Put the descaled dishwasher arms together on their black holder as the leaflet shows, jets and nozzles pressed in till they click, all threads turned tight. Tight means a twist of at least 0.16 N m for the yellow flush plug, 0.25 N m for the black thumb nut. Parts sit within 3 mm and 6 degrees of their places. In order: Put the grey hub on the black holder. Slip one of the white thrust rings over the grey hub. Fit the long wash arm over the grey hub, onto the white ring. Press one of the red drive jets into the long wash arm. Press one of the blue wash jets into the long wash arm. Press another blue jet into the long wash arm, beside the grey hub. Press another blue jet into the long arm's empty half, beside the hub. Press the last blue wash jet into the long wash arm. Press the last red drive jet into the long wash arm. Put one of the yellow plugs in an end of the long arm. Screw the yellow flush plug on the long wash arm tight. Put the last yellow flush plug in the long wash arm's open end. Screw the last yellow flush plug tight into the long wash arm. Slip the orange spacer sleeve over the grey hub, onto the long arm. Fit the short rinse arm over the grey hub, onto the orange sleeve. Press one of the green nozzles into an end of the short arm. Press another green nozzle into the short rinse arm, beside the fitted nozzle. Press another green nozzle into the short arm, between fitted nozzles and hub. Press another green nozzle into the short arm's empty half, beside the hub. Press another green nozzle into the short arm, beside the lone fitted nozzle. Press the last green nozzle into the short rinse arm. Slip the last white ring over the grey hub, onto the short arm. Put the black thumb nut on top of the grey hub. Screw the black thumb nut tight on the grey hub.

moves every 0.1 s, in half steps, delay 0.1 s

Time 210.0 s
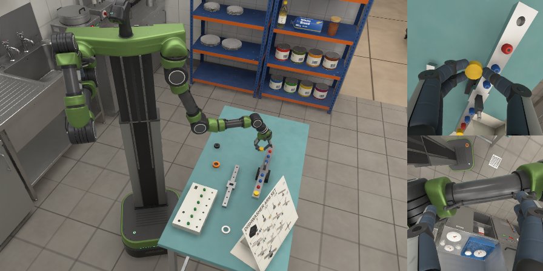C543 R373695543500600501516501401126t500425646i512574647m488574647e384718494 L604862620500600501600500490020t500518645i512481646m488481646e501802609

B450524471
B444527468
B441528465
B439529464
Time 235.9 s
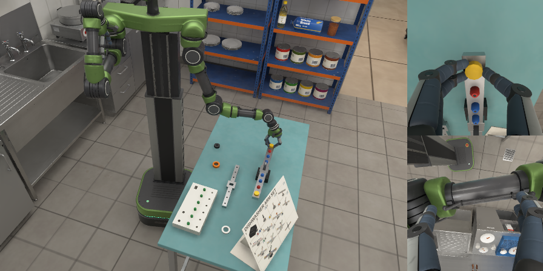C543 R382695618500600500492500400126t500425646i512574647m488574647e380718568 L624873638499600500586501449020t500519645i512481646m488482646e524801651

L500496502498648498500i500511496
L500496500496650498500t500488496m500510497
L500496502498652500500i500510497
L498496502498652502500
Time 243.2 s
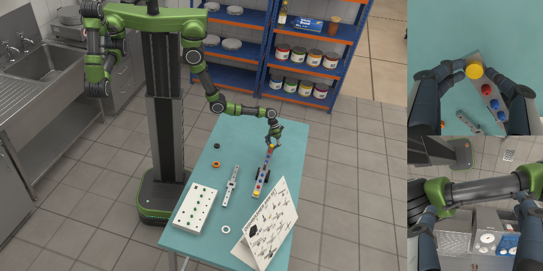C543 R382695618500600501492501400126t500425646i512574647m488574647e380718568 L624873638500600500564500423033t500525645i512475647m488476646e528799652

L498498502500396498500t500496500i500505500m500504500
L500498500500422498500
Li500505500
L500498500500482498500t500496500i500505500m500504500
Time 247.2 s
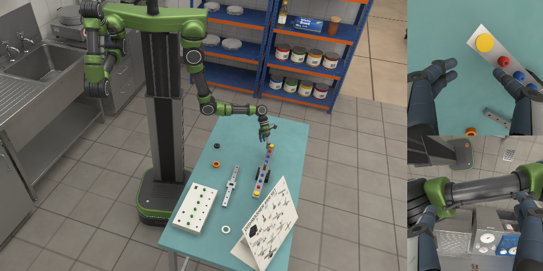C543 R382695618500600501492500400126t500425646i512574647m488574647e380718568 L610869638516599496521492403059t500539645i512463647m488463646e514804654

L432506504510580475500
L432504504512580473500
L432504502514578473500
L432504502517578470500
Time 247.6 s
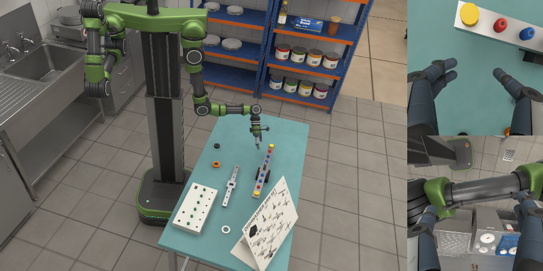C543 R382695618500600501492501400126t500425646i512574647m488574647e380718568 L600870638528596491476498403059t500539645i512463647m488462646e505806654

L432504502519578470500
L432504504523576470500
L432504504525576470500
L432506502527574470500
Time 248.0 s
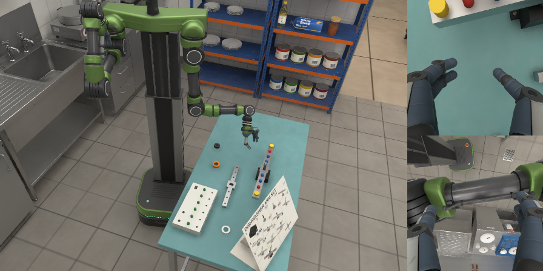C543 R382695618500600501492501400126t500425646i512574647m488574647e380718568 L590871639539591488439516422059t500539645i512463647m488462646e495807653

L432506502529574467500
L432506502531572467500
L434504502533570469500
L435504496538570477500
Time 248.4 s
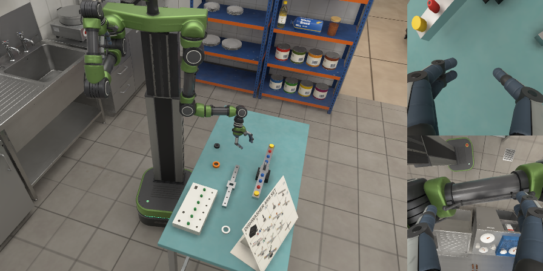C543 R382695618500600501492500400126t500425646i512574647m488574647e380718568 L579872639550585484419539457059t500539645i512463647m488462646e482807652

L439502487541570484500
L444502477544570494500
L447504470544570502500
L449504466545570506500
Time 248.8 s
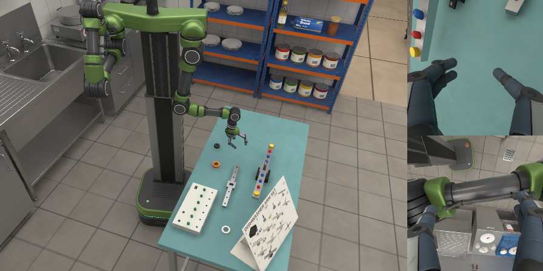C543 R382695618500600501492500400126t500425646i512574647m488574647e380718568 L569873636550585483414551500059t500539645i512463647m488462646e472805654

L449504466545570508500
L449502466543572510500
L449502466541574510500
L449502466537576513500
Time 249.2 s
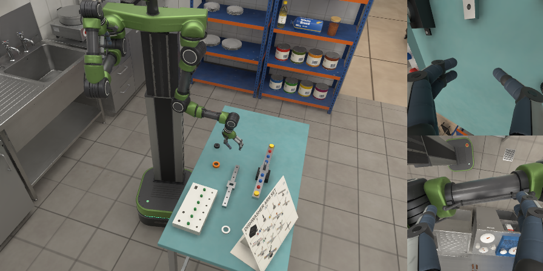C543 R382695618500600501492500400126t500425646i512574647m488574647e380718568 L561873630541590487421542545059t500539645i512463647m488462646e472805659

L447504466535576513500
L447504464533576513500
L447504464531578515500
L449504464527578516500
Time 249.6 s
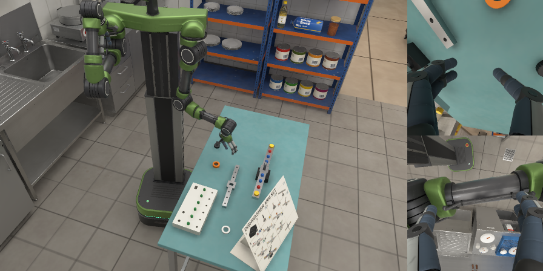C543 R382695618500600501492501400126t500425646i512574647m488574647e380718568 L552874625529595491447524581059t500539645i512463647m488462646e474805663

L449504466525578516500
L449504466523580516500
L449504466522580518500
L449504464518582519500
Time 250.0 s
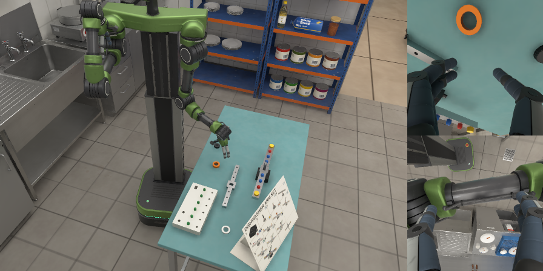C543 R382695618500600501492501400126t500425646i512574647m488574647e380718568 L544875619517598495486508599059t500539645i512463647m488462646e477805666

L449504466516580519500
L451508468512578519500
L455514472510570517500
L466520479507552513500
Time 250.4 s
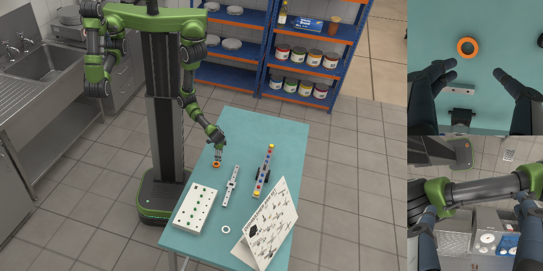C543 R382695618500600501492500400126t500425646i512574647m488574647e380718568 L535876613506600499529500596059t500539645i512463647m488462646e480805668

L477522486503534510500
L489516493
L496510498
hold
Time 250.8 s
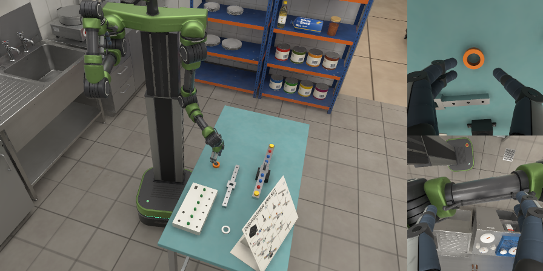C543 R382695618500600500492500400126t500425646i512574647m488574647e380718568 L532879611500600501547499588059t500539645i512463647m488462646e482805669

hold
L500498502500500500500
L500498502
L500508502
L498524500
L498544500
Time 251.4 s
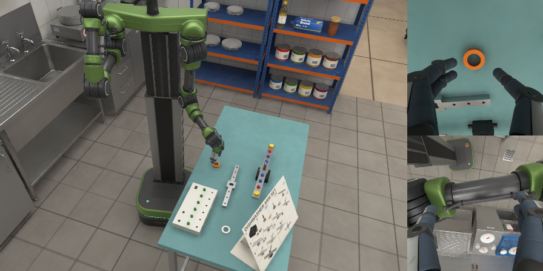C543 R382695618500600500492500400126t500425646i512574647m488574647e380718568 L532880611500600500547500588059t500539645i512463647m488462646e482805669

L498560500
L498560500
L498550502
L498532502t500495500i500505500m500505500
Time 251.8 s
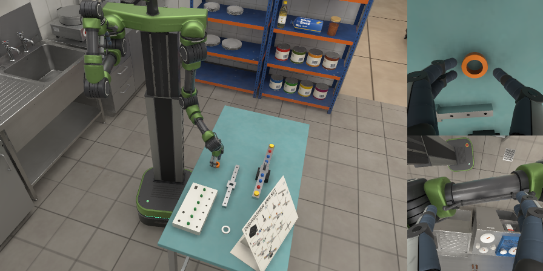C543 R382695618500600501492500400126t500425646i512574647m488574647e380718568 L531889610500600501547499588059t500539645i512463647m488462646e483806667

hold
L500506502t500495500i500505500m500505500
Lt500495500i500505500m500505500
Lt500495500i500505500m500505500
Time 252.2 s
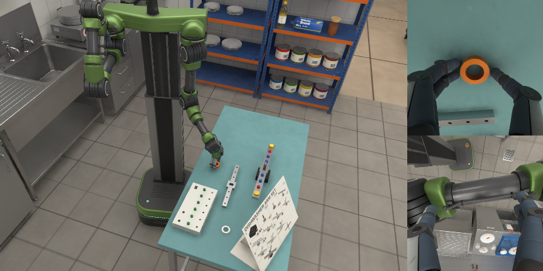C543 R382695618500600501492500400126t500425646i512574647m488574647e380718568 L531892611500600500547500588050t500534645i512467647m488467646e484806666

Lt500495500i500505500m500505500
Lt500495500i500505500m500505500
Lt500500499i500501500m500505500
Lt500494498i500505499m500504499
Lt500487497i500509498m500508498
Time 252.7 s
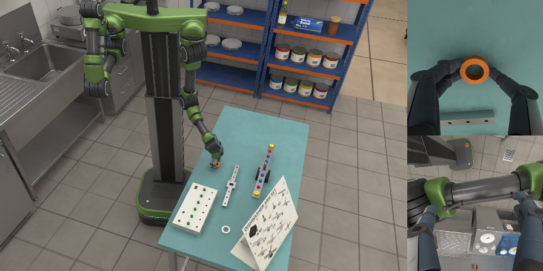C543 R382695618500600500492500400126t500425646i512574647m488574647e380718568 L531892610500600500547500588042t500531646i512471647m488472647e484806665

Lt500482495i500513497m500511497
Lm500512497
L500494502i500514496m500513496
L500484502
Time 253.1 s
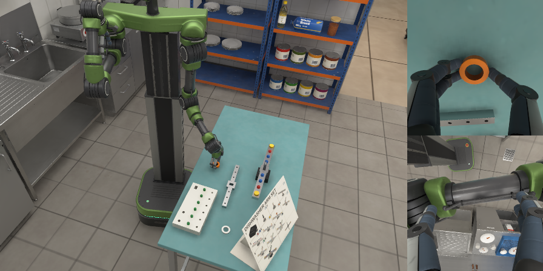C543 R382695618500600501492501400126t500425646i512574647m488574647e380718568 L531892611500600500547500588039t500528645i512471647m488472647e484806665

L500470504494500503500
L501452506488500505500
L507432507479500510500
L521408508473498512500
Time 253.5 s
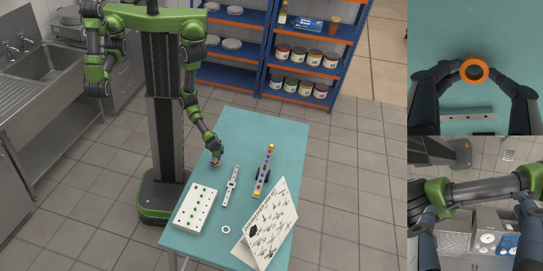C543 R382695618500600501492501400126t500425646i512574647m488574647e380718568 L531889611499600498547502588039t500528645i512472647m488472646e482806667

L548402500475496508500
L583412489486494499500
L614430476499494490500
L635444464509494485500
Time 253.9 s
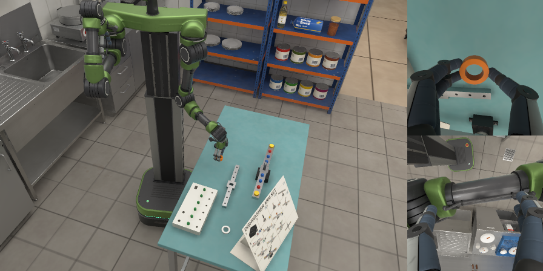C543 R382695619500600500492500400126t500425646i512574647m488574647e380718568 L537874610494599485545516588039t500528645i512472647m488472646e477805668

L645452461515492483500
L647452461516492481500
L647452461517490482500
L647452461519488488500
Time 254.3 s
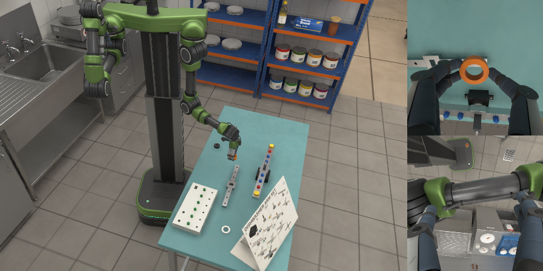C543 R382695618500600501492501400126t500425646i512574647m488574647e380718568 L560866604503600491543507590039t500528645i512472647m488472646e489807654

L647452459518486498500
L649452455519486510500
L644454451513496515500
L636456450505514514500
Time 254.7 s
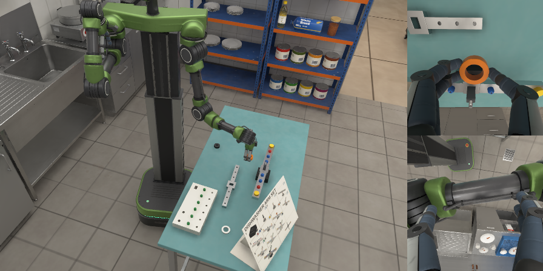C543 R382695618500600500492500400126t500425646i512574647m488574647e380718568 L584859598506600501537497593039t500528645i512472647m488472646e509804637

L613468456497526506500
L577482467492526503500
L543494482492518499500
L517498492494510499500
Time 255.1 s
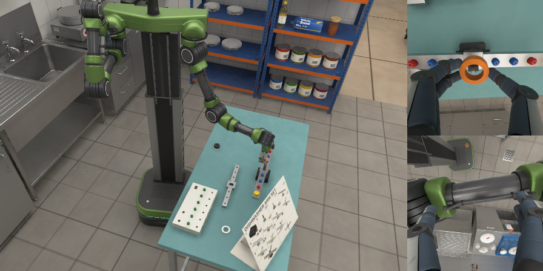C543 R383695618500600501492501400126t500425646i512574647m488574647e380718568 L603854590499600503545498589039t500528645i512472647m488472646e526796626

hold
hold
hold
hold
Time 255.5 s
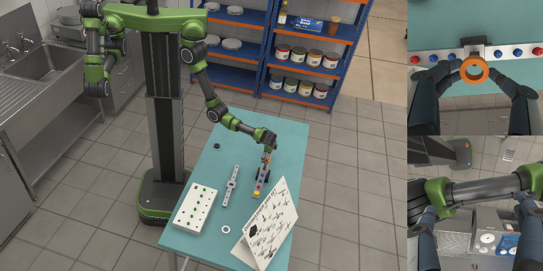C543 R382695618500600500492500400126t500425646i512574647m488574647e380718568 L606854589500600500549500587039t500528645i512472647m488472646e528795625

hold
L498502502
L498506504
L498512504
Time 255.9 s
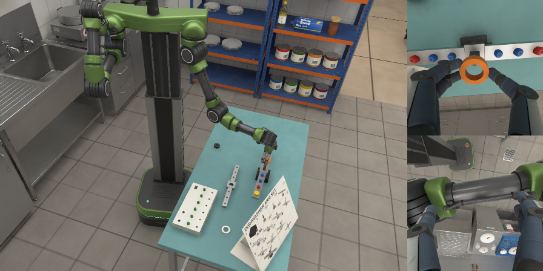C543 R382695618500600501492501400126t500425646i512574647m488574647e380718568 L606854588500600500549500587039t500528645i512472647m488472646e528795625

L498512502
L498514502
L498514502
L498514502500500502500
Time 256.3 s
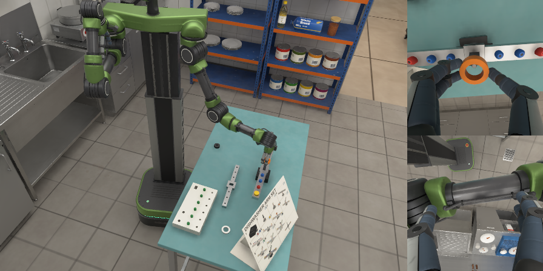C543 R382695618500600500492500400126t500425646i512574647m488574647e380718568 L606856589500600500549500587039t500528645i512472647m488472646e528795625

L498512502
L498512502
L496512502
L498512502
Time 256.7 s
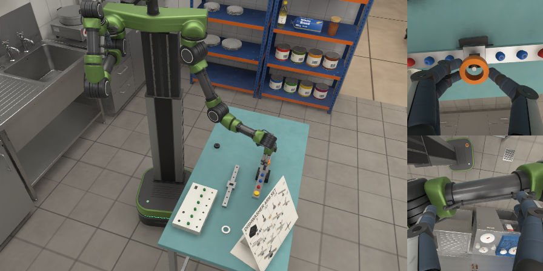C543 R382695618500600501492501400126t500425646i512574647m488574647e380718568 L606859589499600500549500587039t500528645i512472647m488472646e529795625

L498514502
L498514502
L498514502
L498512502
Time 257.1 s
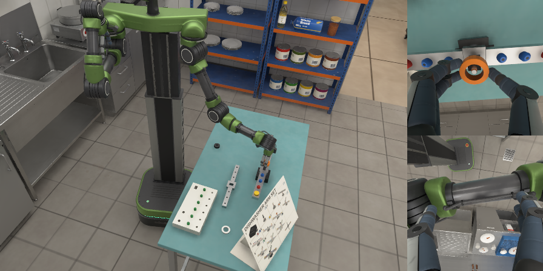C543 R382695618500600500492500400126t500425646i512574647m488574647e380718568 L606862589499600500549500587039t500528645i512472647m488472646e529794625

L498512502
L498512502
L498512502
L498512502
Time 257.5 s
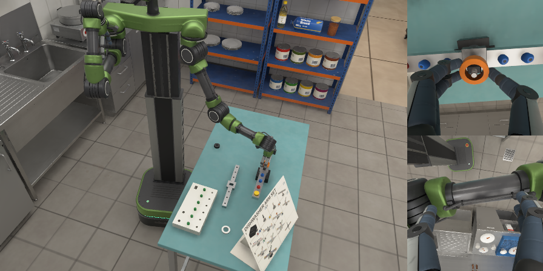C543 R382695618500600501492500400126t500425646i512574647m488574647e380718568 L606864589499600500549500587039t500528645i512472647m488472646e529794624

L498512502
L498512502
L498514502
L496514502
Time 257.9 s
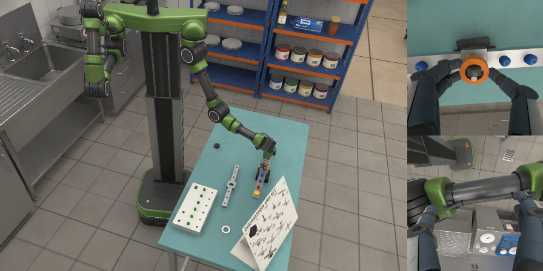C543 R382695618500600501492500400126t500425646i512574647m488574647e380718568 L606866588499600500549500587039t500528645i512472647m488472646e529794624

L498514502
L498512502
L498512502
L498512502
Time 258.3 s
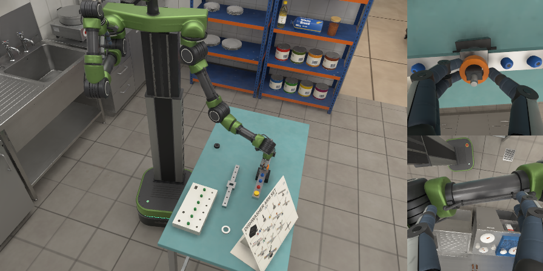C543 R382695618500600501492500400126t500425646i512574647m488574647e380718568 L606869588499600500549500587039t500528645i512472647m488472646e530794624

L496514502
L496514502
L498512502
hold
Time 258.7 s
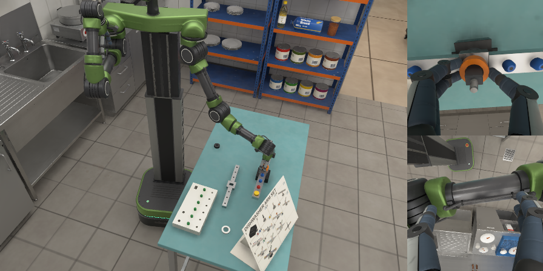C543 R382695618500600501492500400126t500425646i512574647m488574647e380718568 L606872589499600500549500587039t500528645i512472647m488472646e530793623

hold
hold
hold
Lt500492499i500507499m500507499
L498498502t500501500i500501500m500501500
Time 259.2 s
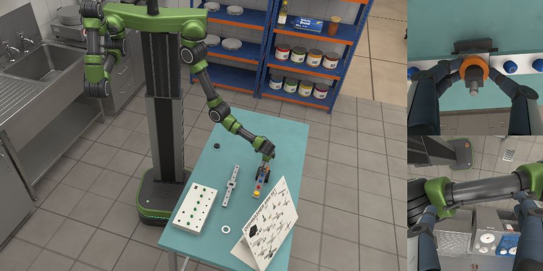C543 R382695618500600500492500400126t500425646i512574647m488574647e380718568 L606873588499600500549500587039t500528645i512472646m488472646e531793623

L498496502t500501500i500499500m500499500
L498494502t500502500i500497500m500497500
L498486502t500503500i500496500m500496500
L498476502t500508500i500492500m500492500
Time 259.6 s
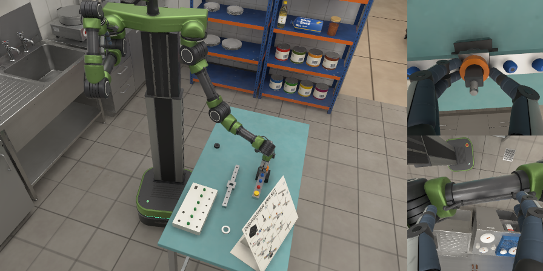C543 R382695618500600501492501400126t500425646i512574647m488574647e380718568 L606872588499600500549500587044t500531645i512469647m488470646e531793623

L498466502
L494458503498502500500t500503500i500497500m500496500
L484456497500510500500t500506500i500495500m500494500
L469454491500522500500
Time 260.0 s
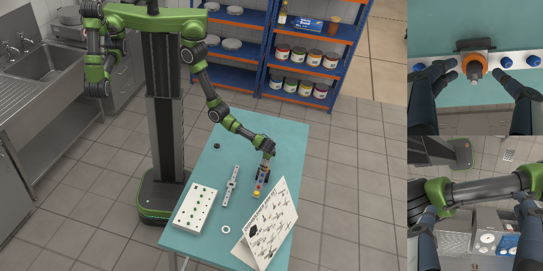C543 R382695618500600501492501400126t500425646i512574647m488574647e380718568 L606867588499600500550501587057t500538645i512463647m488464646e530794624

L444444479500542500500i500496500
L421434469500558500500
L404436462498570498500
L398448459498576498500
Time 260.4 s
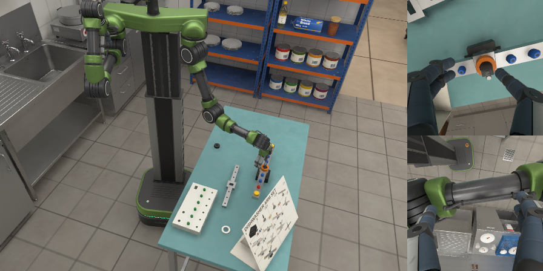C543 R382695618500600501492501400126t500425646i512574647m488574647e380718568 L597858585499600500568501573066t500542645i512459647m488459646e521798627

L396470459498578500500
L396488459500578500500
L396514459500578500500
L396536459500576500500
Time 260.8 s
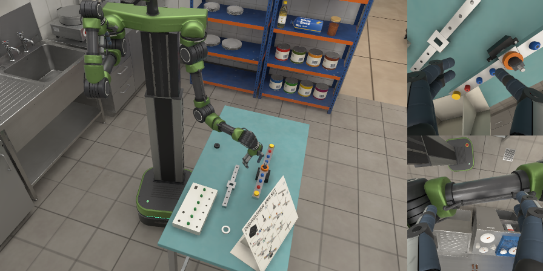C543 R382695618500600501492501400126t500425646i512574647m488574647e380718568 L581854578500600500592500538066t500542645i512459647m488459646e508804634

L396562459498576500500
L398582459498576500500
L402594460498572500500
L411594464498566500500
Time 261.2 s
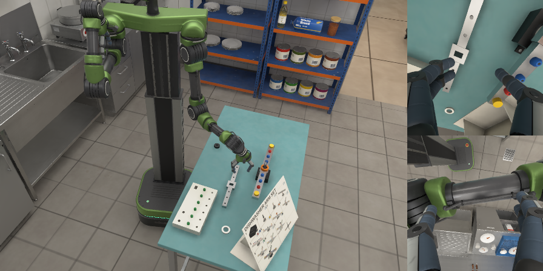C543 R382695618500600501492501400126t500425646i512574647m488574647e380718568 L564864571500600500600500497066t500542645i512459647m488459646e499806642

L433580474498548500500
L459562486498532500500
L479538494
hold
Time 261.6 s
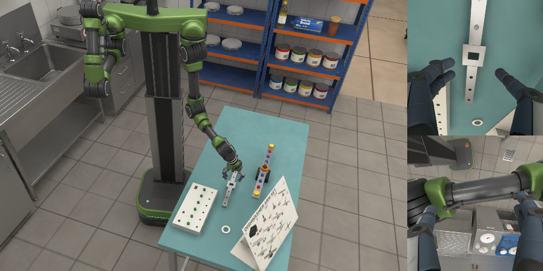C543 R382695618500600500492500400126t500425646i512574647m488574647e380718568 L554876566500600500596500471066t500542645i512459647m488459646e495807645

hold
hold
hold
L501512506
L501526508
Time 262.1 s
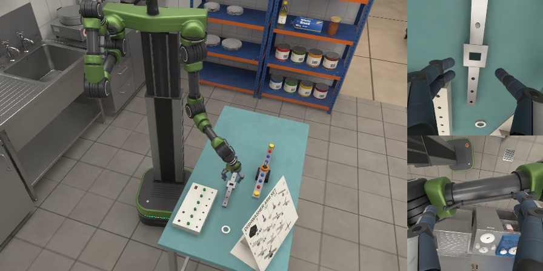C543 R382695618500600501492500400126t500425646i512574647m488574647e380718568 L554878566500600500595500469066t500542645i512459647m488459646e495807646

L501546512500498500500
L501558514
L501558512
L499552508
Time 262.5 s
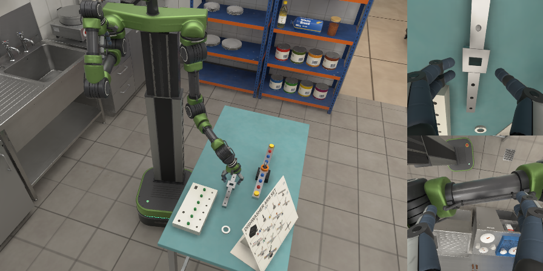C543 R382695618500600500492500400126t500425646i512574647m488574647e380718568 L554884567500600500595500470066t500542645i512459647m488459646e495807645

L498540504
L498528502t500496500i500504500m500504500
L498516502t500495500i500505500m500505500
Lt500495500i500505500m500505500
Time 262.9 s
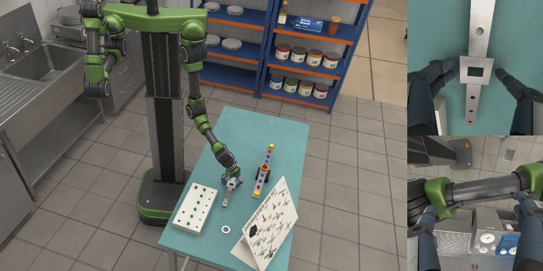C543 R382695618500600501492500400126t500425646i512574647m488574647e380718568 L554892568500600500595500470065t500542645i512459647m488460646e496807644

Lt500495500i500505500m500505500
Lt500495500i500505500m500505500
Lt500495500i500505500m500505500
Lt500495500i500505500m500505500
